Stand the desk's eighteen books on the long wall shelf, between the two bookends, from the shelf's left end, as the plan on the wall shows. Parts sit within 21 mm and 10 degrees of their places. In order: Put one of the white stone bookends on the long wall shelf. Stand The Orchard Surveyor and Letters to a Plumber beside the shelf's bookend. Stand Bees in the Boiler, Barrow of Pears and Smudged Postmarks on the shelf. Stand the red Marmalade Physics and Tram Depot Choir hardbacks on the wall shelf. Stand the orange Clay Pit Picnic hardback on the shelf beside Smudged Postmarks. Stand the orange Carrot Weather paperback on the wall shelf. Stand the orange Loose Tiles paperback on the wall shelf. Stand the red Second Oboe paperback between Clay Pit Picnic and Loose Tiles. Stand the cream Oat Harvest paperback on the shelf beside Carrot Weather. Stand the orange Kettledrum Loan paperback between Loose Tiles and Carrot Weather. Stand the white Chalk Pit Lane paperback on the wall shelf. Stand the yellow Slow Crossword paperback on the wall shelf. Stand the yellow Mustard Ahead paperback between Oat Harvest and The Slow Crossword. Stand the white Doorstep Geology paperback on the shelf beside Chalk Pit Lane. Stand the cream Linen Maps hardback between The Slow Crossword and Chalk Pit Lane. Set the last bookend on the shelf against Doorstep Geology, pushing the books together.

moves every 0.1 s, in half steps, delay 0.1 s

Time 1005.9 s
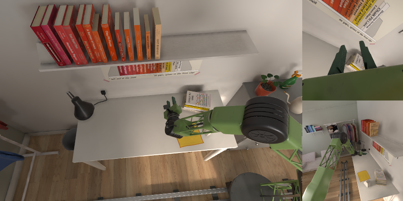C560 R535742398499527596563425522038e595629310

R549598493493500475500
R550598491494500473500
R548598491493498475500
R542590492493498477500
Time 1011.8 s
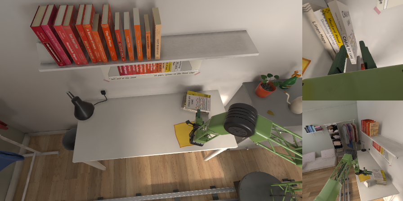C560 R594799405520510598502400510038e604678331

R507522535510500497500
R510508544
R509504550
R508500546
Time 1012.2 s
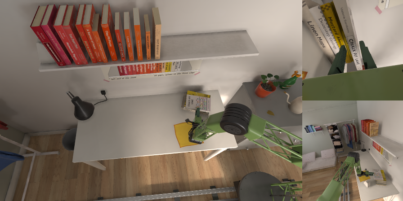C560 R596804414520503598500400503038e605689338

R507498535
R503500521
R501500506
hold
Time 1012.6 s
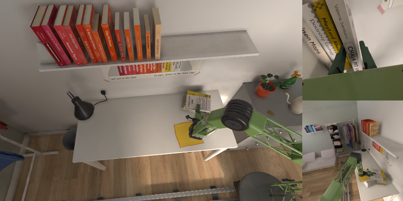C560 R597804420520503598500400503038e609690343

R500500498500500500472
hold
hold
hold
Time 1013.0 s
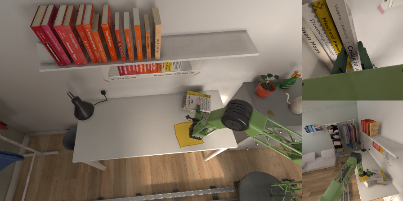C560 R597804420520503598500400503024e608690343

hold
hold
hold
hold
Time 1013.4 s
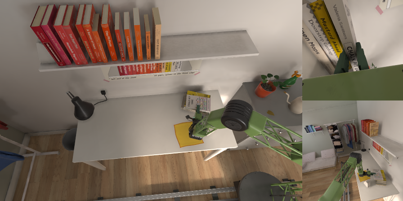C560 R597803420520501598500400501020e608690343

R499484494496500501500
R494460485495500503500
R487428478499498510500
R480416473502498516500
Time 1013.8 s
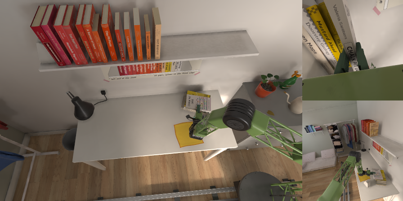C560 R596797418520504598502400503020e608685342

R474408472503498525500
R472404470504498529500
R472408470503496533500
R474416472503496535500
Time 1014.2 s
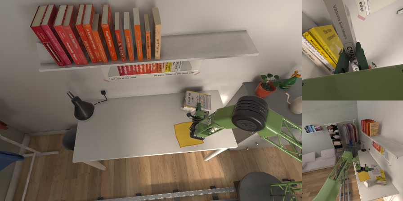C560 R590778412516506598521402502020e609666334

R475420476503496535500
R475424476503496535500
R477428477503496535500
R479430477505496535500
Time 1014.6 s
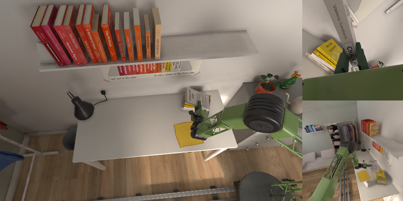C560 R585761406511508599547412502020e612649326

R477428479505496535500
R475428478503496535500
R477428477503496533500
R479428477503494533500
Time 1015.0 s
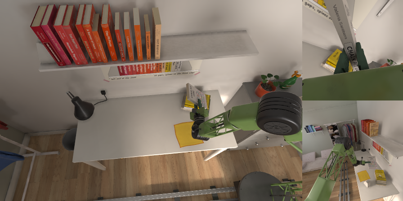C560 R580745401506508599569427501020e616636320

R479428479503494535500
R479422479503496535500
R475414478503496535500
R475406478503496535500
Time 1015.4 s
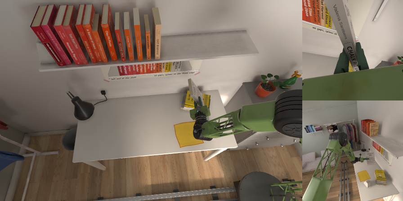C560 R575729396501507600585448503020e621623313

R478400483503496533500
R480396487504496529500
R481394491503496525500
R483394494503498521500
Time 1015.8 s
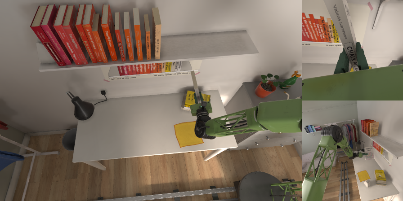C560 R570707393496504600595469505020e629609306

R486394496502498516500
R486394498502498514500
R488392500502498512500
R486394500502498512500
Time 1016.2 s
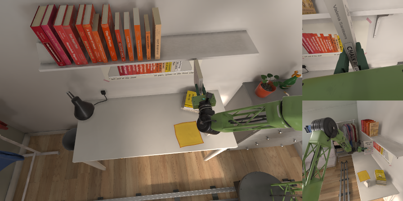C560 R567684392494503600598481506020e639596301

R488394500502498512500
R490392501502498512500
R490394503502498512500
R488394502503498510500
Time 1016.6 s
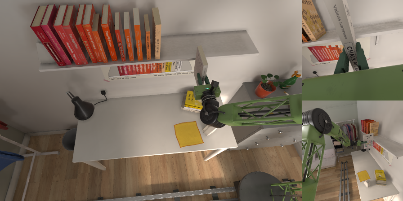C560 R564661393493502600599490507020e649586296

R488398500503498510500
R490404501503498510500
R492426501503498508500
R494452501501500506500
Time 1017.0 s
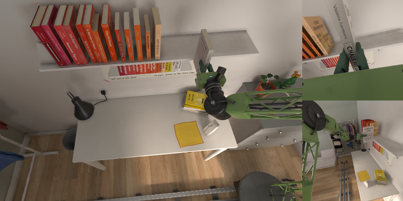C560 R562640393492501600600498508020e657579293

R496476499
R500492500502500500500
hold
R500498500
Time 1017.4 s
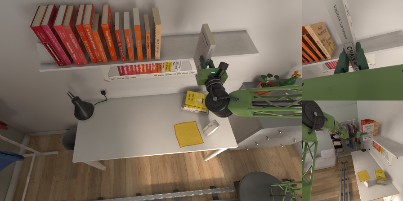C560 R561635393492500600600500508020e659577292

hold
hold
hold
R499502520
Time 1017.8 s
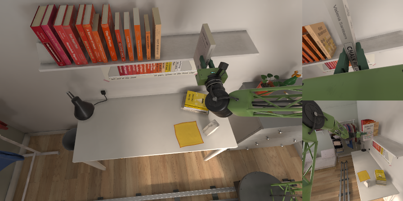C560 R561635393492500600600500508020e659577292

R496502542
R492506568
R493506580
R491506590
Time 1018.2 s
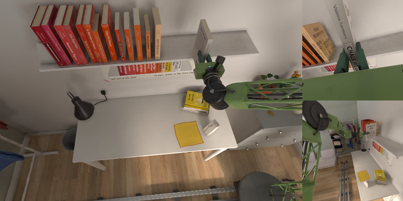C560 R560636404492500600600500508020e658579297

R493506594
R491508594
R491506592
R493512578
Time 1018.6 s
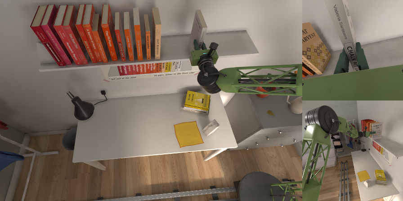C560 R558638424492500600600500508020e654586308

R496520560
R497526536
R498526516
R500514502
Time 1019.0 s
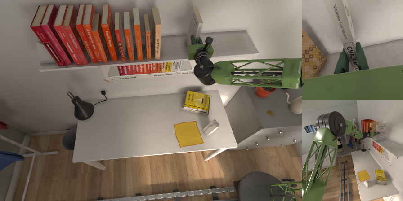C560 R557643435492500600600500508020e652592317

R500508500
hold
hold
R500506500500500500510
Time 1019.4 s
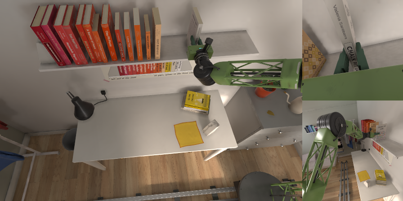C560 R557643436492500600600500508020e651593318

R500506500500500500508
R500502500
hold
R500496500
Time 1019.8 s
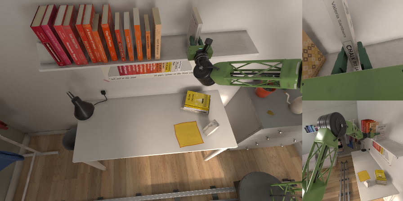C560 R557644436492500600600500508028e651593318

R498498498
R501498476
R505498448
R507500422
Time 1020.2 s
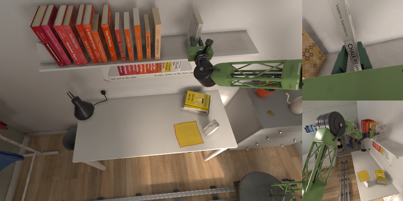C560 R558643432492500600600500508028e651592316

R508506414
R510520429498500498500
R511538449497500493500
R516566476494502485500
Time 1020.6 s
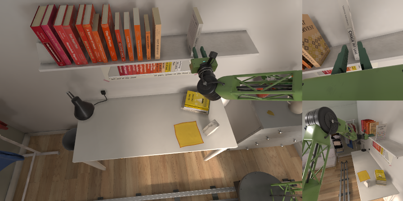C560 R559646416491501600600499509028e653587307

R521592495493502477513
R523606505491502475500
R525610508490504474500
R525612506490504472500
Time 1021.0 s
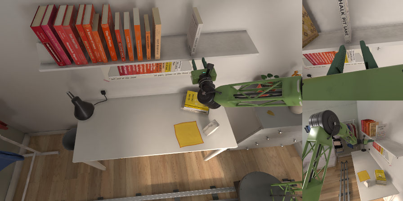C560 R564666414493507599598483508041e650590308

R525614506490502472500
R525614506490502472500
R525610506490502472500
R527612506490502472500
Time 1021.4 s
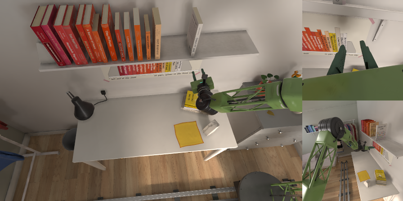C560 R570691415497516599593463508041e644598313

R527612506490502472500
R527612506490502472500
R525612506490502472500
R527610506492502473500
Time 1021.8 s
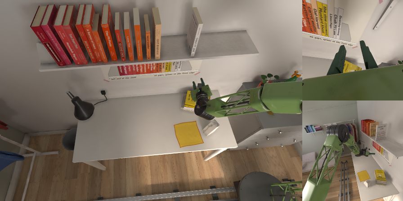C560 R576716417503523597583445511041e636608319

R528610504492502473500
R526610504490504472500
R528610504490504472500
R528610504490502472500
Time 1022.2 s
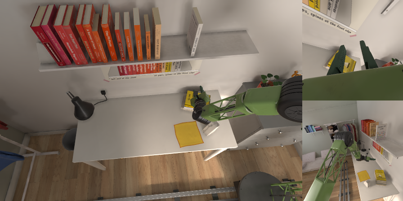C560 R581740418510529595570430514041e629622326

R527610506490502472500
R527610506492502473500
R528610504492502473500
R528606504490502472500
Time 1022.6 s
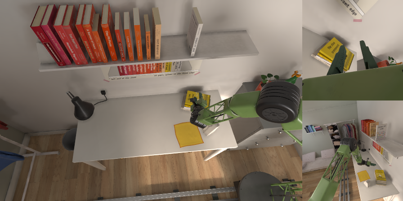C560 R588764419518532593554418518041e622638332

R526596504491502475500
R520576503493502481500
R512552502496500487500
R506524501
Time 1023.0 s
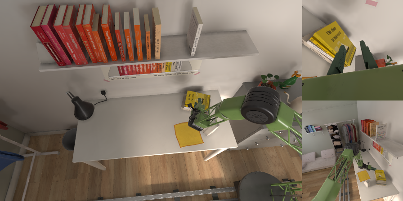C560 R593783419525534591540411523041e616654338

hold
R500500498498500500500
hold
hold
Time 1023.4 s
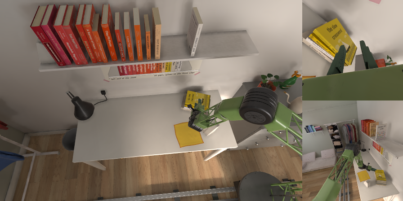C560 R593785419525534590538411523041e616657338

hold
hold
R507510521499498494500
R516520543496496485500
R525532566495492477500
